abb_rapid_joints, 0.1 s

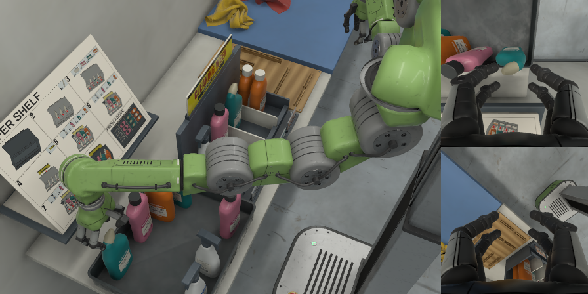R joints 64 -29 84 53 127 138 -71, 250 -537 212, 0 0 -100, -70 71 0, 50, tips 18 -33 146, 18 33 147, -18 33 147, -18 -33 146. L joints 28 46 27 22 141 116 22, 611 480 219, 0 0 -100, 3 100 0, 52, tips 19 34 146, 18 -34 146, -18 -34 147, -18 34 146. Torso joints 830. Base. Camera 105 874 1311, 26 -55 -79, -90 -43 0
T_ROB_R: MoveAbsJ [63.6,-29.0,84.4,52.6,127.3,138.0,-70.8], vmax, fine, tool0;
T_ROB_R: g_MoveTo 49.9;
T_ROB_R: Set_thumb [18.5,-32.8,146.1];
T_ROB_R: Set_index [18.4,33.2,146.6];
T_ROB_R: Set_middle [-18.4,33.2,146.6];
T_ROB_R: Set_ring [-18.4,-33.1,146.3];
T_ROB_L: MoveAbsJ [28.2,45.9,26.5,22.3,141.4,116.1,21.5], vmax, fine, tool0;
T_ROB_L: g_MoveTo 52.3;
T_ROB_L: Set_thumb [18.6,33.9,146.4];
T_ROB_L: Set_index [18.4,-34.4,146.4];
T_ROB_L: Set_middle [-18.4,-34.1,146.6];
T_ROB_L: Set_ring [-18.4,34.0,146.4];
Set_torso [830.4];
Set_base [0.0,0.0,0.0];

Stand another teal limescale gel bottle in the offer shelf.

T_ROB_R: g_MoveTo 50.1;
T_ROB_R: Set_thumb [18.5,-32.9,146.1];
T_ROB_R: Set_index [18.4,33.3,146.5];
T_ROB_R: Set_middle [-18.4,33.4,146.5];
T_ROB_R: Set_ring [-18.4,-33.2,146.2];
T_ROB_L: MoveAbsJ [28.1,45.9,24.0,23.3,142.6,113.8,25.2], vmax, fine, tool0;
T_ROB_L: g_MoveTo 42.2;
T_ROB_L: Set_thumb [18.6,29.0,146.4];
T_ROB_L: Set_index [18.4,-29.5,146.4];
T_ROB_L: Set_middle [-18.4,-29.2,146.6];
T_ROB_L: Set_ring [-18.4,29.1,146.4];
Set_base [0.0,0.1,0.0];
